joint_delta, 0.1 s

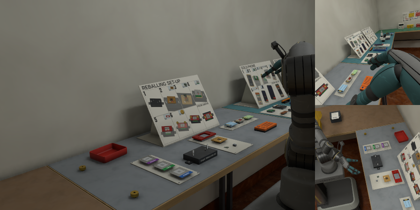R joints 77 -36 10 127 51 30 13, 312 -283 325, 82 -8 -56, -3 -99 11, 81, tips 13 -10 103, 17 89 104, 3 83 105. Torso joints 391. Base. Camera -229 838 487, 71 -67 -23, -69 -72 -5

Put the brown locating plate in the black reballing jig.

R500500500500500500500481i496500500m501455467 B500500500
